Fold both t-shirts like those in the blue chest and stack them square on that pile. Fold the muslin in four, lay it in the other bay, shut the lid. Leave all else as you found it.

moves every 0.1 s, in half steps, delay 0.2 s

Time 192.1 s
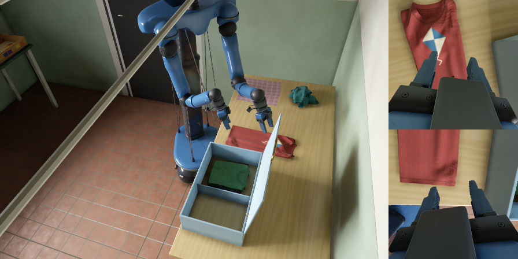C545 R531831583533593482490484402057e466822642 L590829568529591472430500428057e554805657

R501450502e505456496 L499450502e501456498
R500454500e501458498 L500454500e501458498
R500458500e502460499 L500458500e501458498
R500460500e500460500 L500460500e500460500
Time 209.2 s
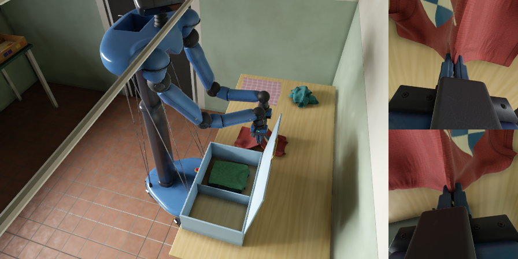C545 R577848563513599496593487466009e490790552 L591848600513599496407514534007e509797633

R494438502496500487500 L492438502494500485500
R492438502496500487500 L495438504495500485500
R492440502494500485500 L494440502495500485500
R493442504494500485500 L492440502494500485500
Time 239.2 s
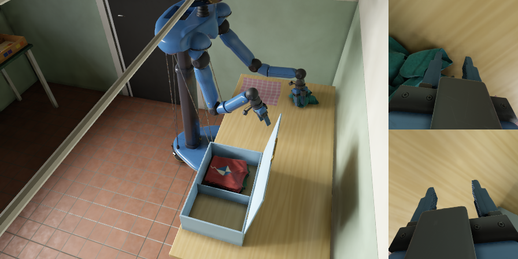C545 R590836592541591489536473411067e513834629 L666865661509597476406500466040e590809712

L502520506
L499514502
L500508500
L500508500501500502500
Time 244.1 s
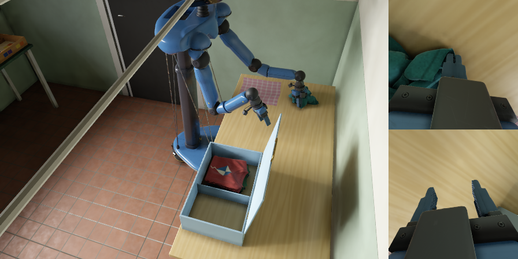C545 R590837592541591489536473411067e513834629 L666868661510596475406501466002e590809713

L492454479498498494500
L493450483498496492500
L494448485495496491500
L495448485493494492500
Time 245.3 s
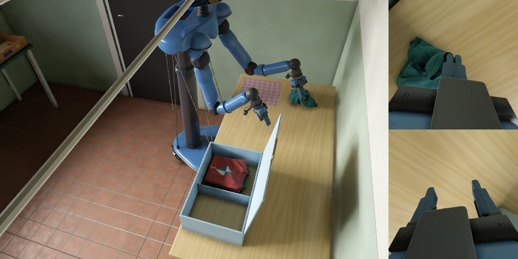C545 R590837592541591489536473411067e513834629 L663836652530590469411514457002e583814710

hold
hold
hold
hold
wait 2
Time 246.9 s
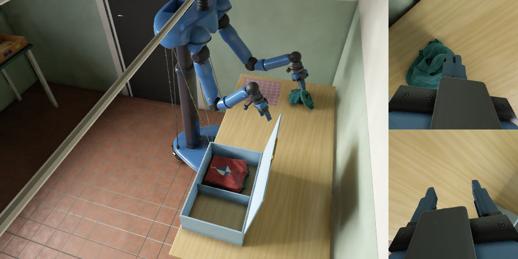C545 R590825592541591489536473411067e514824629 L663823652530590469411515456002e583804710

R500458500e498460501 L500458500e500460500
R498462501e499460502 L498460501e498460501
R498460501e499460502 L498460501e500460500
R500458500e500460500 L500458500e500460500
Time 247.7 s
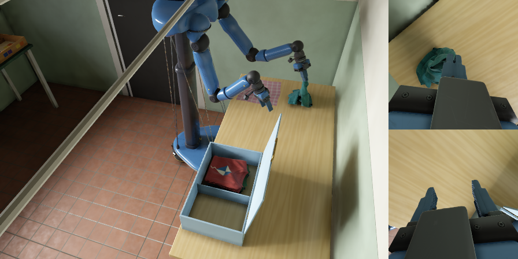C545 R590806592541591489536473411067e514806629 L663804652530590469411515456002e583785709

R498460501e499460502 L498460501e500460500
R498458501e500460500 L498456501e500460500
R500460500e498460501 L500458500e500460500
R500458500e500460500 L500458500e500460500
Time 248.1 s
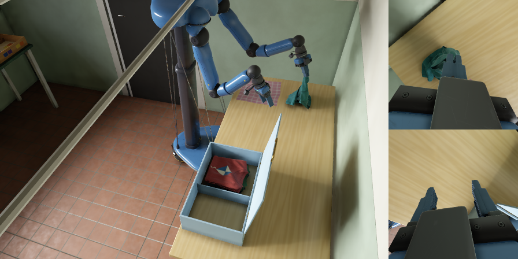C545 R590797592541591489536473411067e514797629 L663795652530590469411515456002e583776709

R500460500e499460502 L500460500e500460500
R500460500e498460501 L500460500e500460500
R501462502e499460502 L500462500e498460501
R499468502e493462504 L498468501e497462503
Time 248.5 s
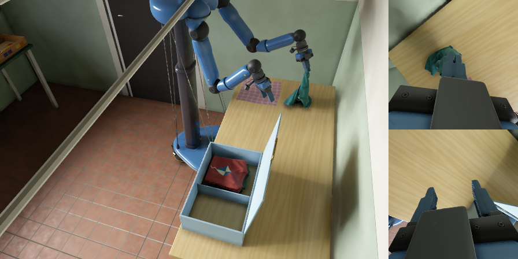C545 R590787592541591489536473411067e514786629 L663785652530590469411515456002e583765709

R498478501e493470504 L499478502e497472503
R500488500e497486503 L500488500e498486501
R500496500 L500496500
hold
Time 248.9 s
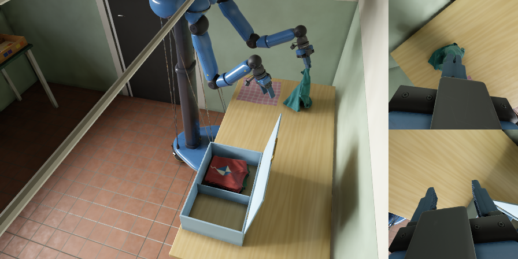C545 R590782592541591489536473411067e513780629 L663780652530590469411515456002e583759710

hold
hold
hold
hold
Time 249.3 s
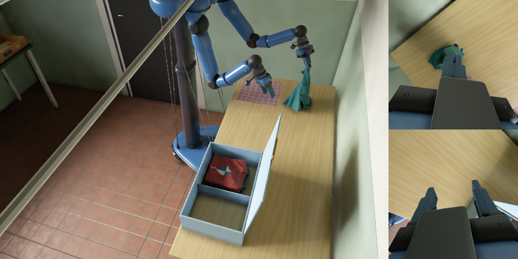C545 R590782592541591489536473411067e513779629 L663780652530590469411515456002e583759710

hold
hold
hold
hold
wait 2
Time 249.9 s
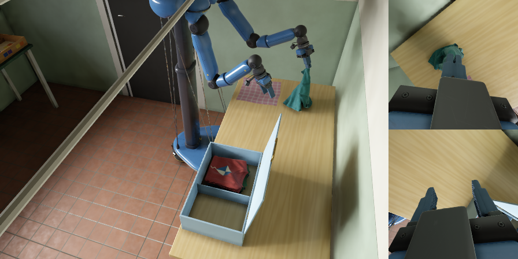C545 R590782592541591489536473411067e513779629 L663780652530590469411515456002e583759710

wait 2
R498502509503500497500 L497476497497496497500
R495502518507500494500 L494454495493494496500
R492502523510500493500 L492442494492494494500
R493502525510498493500 L491436492491494492500
R493504527512498492500 L493432490490494493500
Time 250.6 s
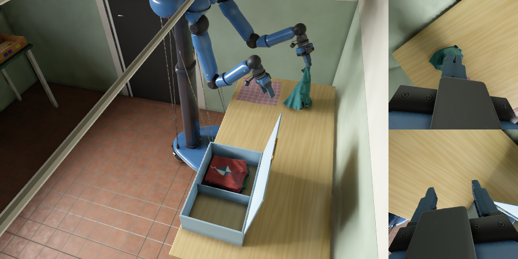C545 R590782594543590491535474410067e512780630 L663775652533589467413515454002e583759709

R495506526512500490500 L493430492490494493500
R494506529512500490500 L493426492489492491500
R494504531514498490500 L493424490489492491500
R493504531514498490500 L491422490490492493500
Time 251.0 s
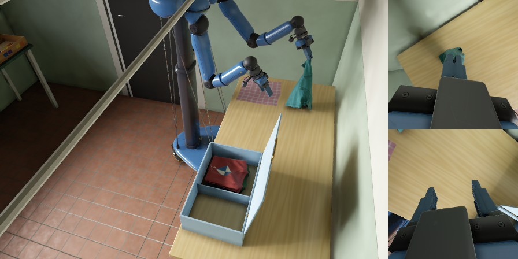C545 R589783599548588499534480408067e507781633 L661760650539584462416516449002e583758708

R492504529514498490500 L491422492489492491500
R492504529514498490500 L491422492487492491500
R492504529514500490500 L491424490487492491500
R494504529514500492500 L491426490490492493500
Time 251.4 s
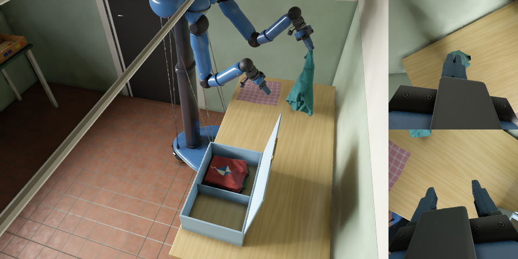C545 R588784606555583508534487407067e501782637 L659743648547578458420517442002e585755705

R494504529512498492500 L491430492491492492500
R493504527512498490500 L494430493490494493500
R495504524512498490500 L494436493490494493500
R494502523510498493500 L494440493491494492500
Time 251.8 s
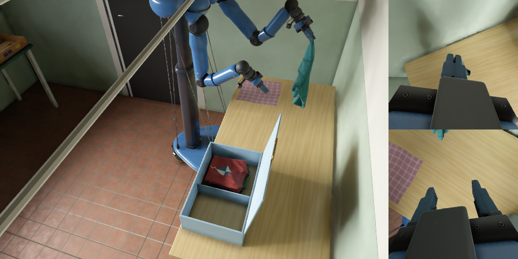C545 R586785613560578517534494406067e494782640 L657727646554571455425517436002e587750701

R495502520508500493500 L494450493494494493500
R497502511505500496500 L497470497495496497500
hold
L500498500
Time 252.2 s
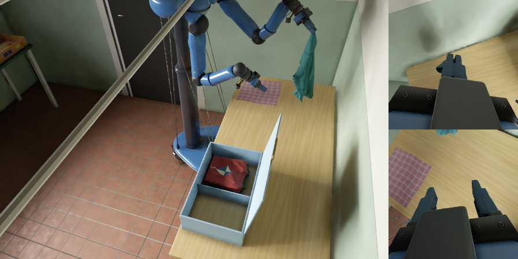C545 R585786618565572523535499406067e489782644 L656714644560565453429516432002e589745697

hold
hold
hold
hold
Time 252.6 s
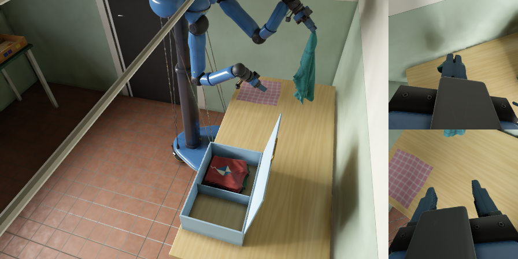C545 R585786618565572524535500406067e489782644 L656713644560564452429515431002e589745697

hold
hold
hold
hold
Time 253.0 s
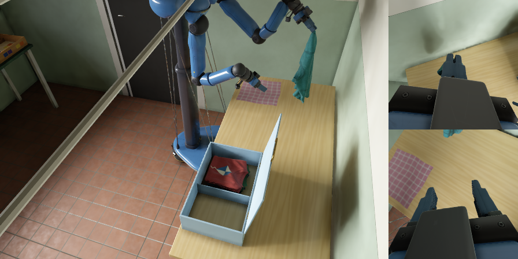C545 R585786618565572524535500406067e489782644 L656713644560564452429516431002e589745697

hold
hold
hold
hold
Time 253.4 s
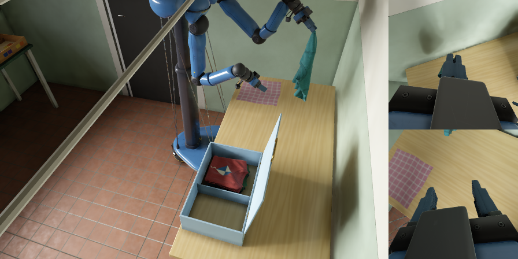C545 R585786618565572524535500406067e489782644 L656713644560564452429515431002e589745697

hold
hold
hold
hold
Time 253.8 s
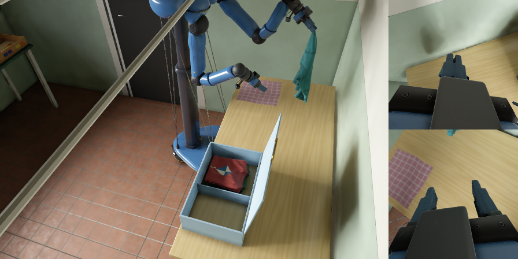C545 R585786618565572524535500406067e489782644 L656713644560564452429515431002e589745697

hold
hold
hold
hold
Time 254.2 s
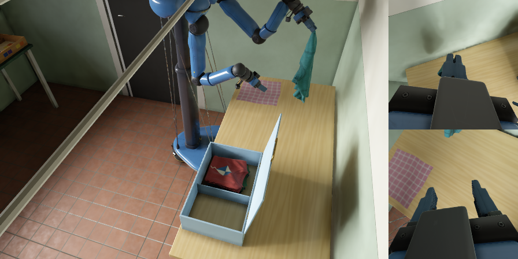C545 R585786618565572524535500406067e489782644 L656713644560564452429515431002e589745697

hold
hold
hold
hold
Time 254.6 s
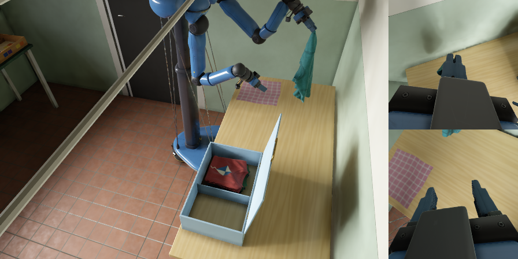C545 R585786618565572524535500406067e489782644 L656713644560564452429515431002e589745697

hold
hold
hold
hold
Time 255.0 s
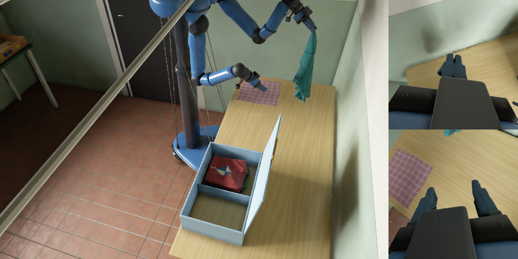C545 R585786618565572524535500406067e489782644 L656713644560564452429515431002e589745697

hold
hold
hold
hold
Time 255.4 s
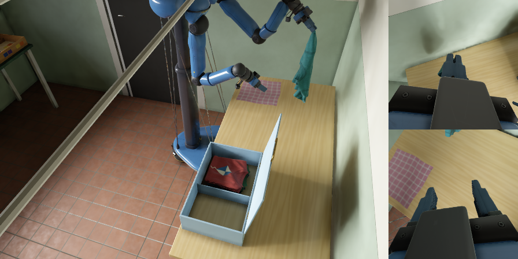C545 R585786618565572524535500406067e489782644 L656713644560564452429515431002e589745697

hold
R522506498501494498497
R544514495503486497500
R558516493503482495500
R566518491503482495497
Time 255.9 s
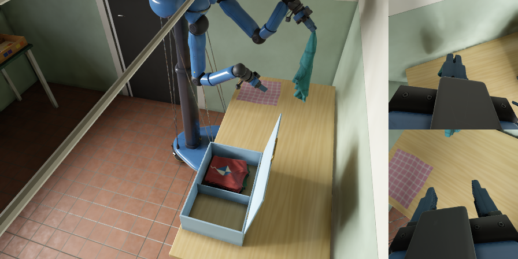C545 R587787618565571525537500407067e490782643 L656713644560564452429516431002e589745697

R570520490503480495500
R571520492505480494500
R571520492504480493500
R571520492502478493496
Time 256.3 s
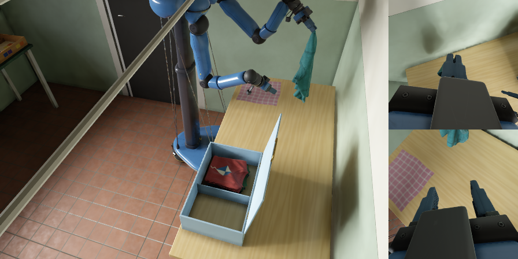C545 R601791616563568537550501413062e503782635 L656713644560564452429516431002e589745697

R566520491503480495500
R564518490503482495500
R558516491503484495500
R548514494503486495500
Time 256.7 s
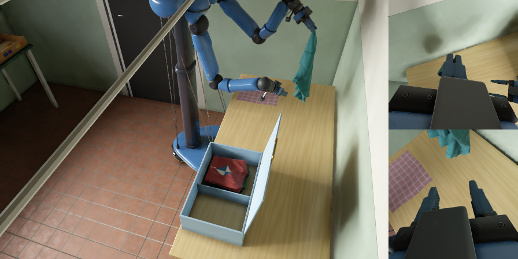C545 R617796614559564549563501423058e517778627 L656713644560564452429516431002e589745697

R526508497501492498500
hold
R498498501
hold
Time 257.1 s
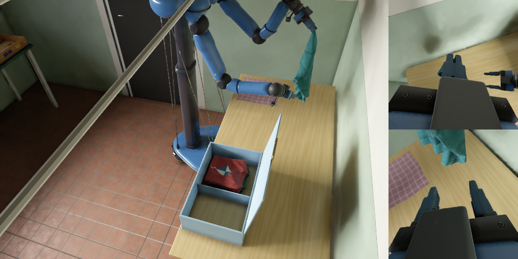C545 R627799612555562556571500430058e527773621 L656713644560564452429515431002e589745697

hold
hold
hold
hold
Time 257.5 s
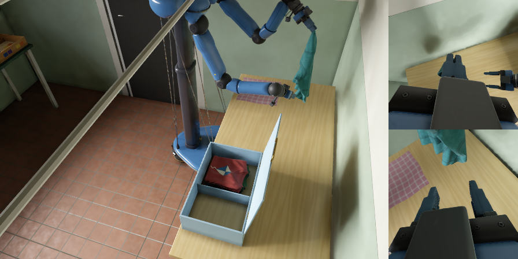C545 R627799612555562556571500430058e527773621 L656713644560564452429516431002e589745697

hold
hold
R510502514503506495497
R523506529505512490500
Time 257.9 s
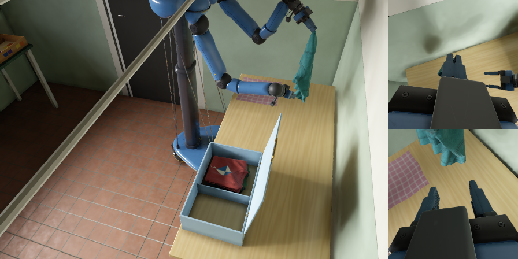C545 R627799612555562556571500430058e527773621 L656713644560564452429515431002e589745697

R529508535509516487500
R534510536511518486500
R537512535511520486500
R540512536510522485497
